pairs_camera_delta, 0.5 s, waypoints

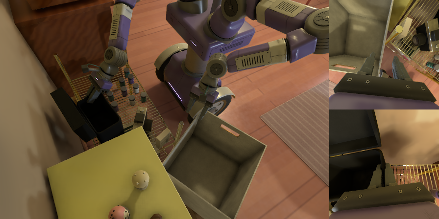R -329 -47 850, -60 73 32, -62 -68 39, 12. L 127 13 802, -23 73 64, -83 -49 26, 49. Camera 1287, 6 -53 -85

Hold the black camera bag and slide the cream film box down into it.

R: position x=+0 y=+0 z=+0 grip=-4 | L: position x=-85 y=+14 z=-83 rotation rx=+2.9 ry=+6.8 rz=+6.7 grip=-1
